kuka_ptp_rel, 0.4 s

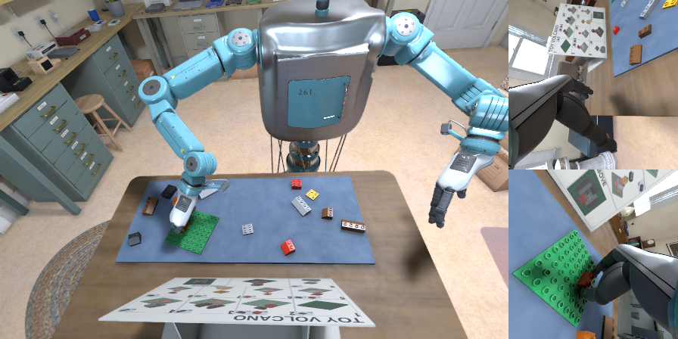R joints 68 67 -81 104 30 -77 63, 495 -460 34, -16 -36 -92, 93 -37 -2, 15, tips 14 24 124, 15 64 125, 7 45 63. L joints 55 46 -35 108 58 -75 -21, 560 242 157, 28 20 -94, -57 82 0, 96, tips 15 12 123, 21 -106 124, 4 -106 125. Torso joints 274. Base. Camera 884 -181 685, -68 -6 -73, 1 100 -9

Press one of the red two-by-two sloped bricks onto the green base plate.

R: PTP_REL {A1 0.29, A2 1.02, A3 0.46, A4 2.12, A5 -0.71, A6 -1.11, A7 0.56}
R: GRIP(17.3)
R: SET_thumb({thumb_x -4.9, thumb_y -36.8, thumb_z 14.1})
R: SET_index({index_x -6.7, index_y 34.9, index_z 16.0})
L: PTP_REL {A1 -0.23, A2 0.32, A3 0.18, A4 0.39, A5 0.12, A6 0.09, A7 0.10}
